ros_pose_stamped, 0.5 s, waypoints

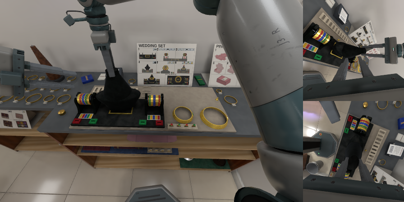R 602 123 278, 0 1 -100, 100 7 0, 39. L 517 257 299, 45 -71 -54, 29 -46 84, 40. Base. Head -6 46. Camera 135 -5 550, 69 -8 -72, -11 -99 0
right_pose: {position: {x: 0.6024, y: 0.1227, z: 0.2784}, orientation: {x: -0.682, y: -0.732, z: -0.002, w: 0.002}}
right_gripper: {position: 0.0393}
left_pose: {position: {x: 0.5173, y: 0.2572, z: 0.2991}, orientation: {x: 0.843, y: 0.246, z: 0.133, w: 0.459}}
left_gripper: {position: 0.0400}
base: {forward: 0.0000, left: 0.0000, turn_left: 0.000}
head: {pan: -0.108, tilt: 0.799}

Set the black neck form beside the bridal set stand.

right_pose: {position: {x: 0.6022, y: 0.1214, z: 0.2724}, orientation: {x: -0.685, y: -0.728, z: 0.001, w: -0.001}}
right_gripper: {position: 0.0361}
left_pose: {position: {x: 0.5169, y: 0.2579, z: 0.2995}, orientation: {x: 0.843, y: 0.246, z: 0.133, w: 0.460}}
base: {forward: -0.0001, left: 0.0001, turn_left: 0.001}
